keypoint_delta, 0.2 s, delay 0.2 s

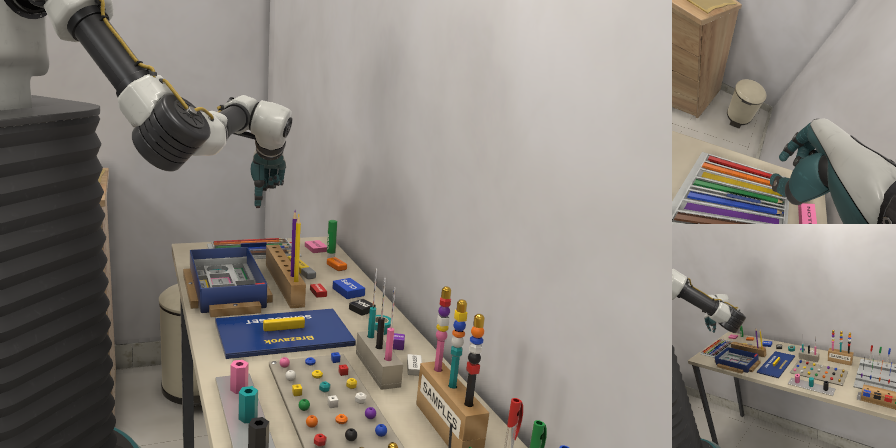R -158 383 1407, -6 100 -1, -10 1 100, 10, tips 15 29 124, 15 65 125, 6 43 74, -10 40 65, -21 39 60. Base. Camera 494, 2 29 96, 100 -5 0

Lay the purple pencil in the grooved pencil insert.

R486488495512500499514500508t500500500i500500500m500500499r500500500l500500499 B500500500
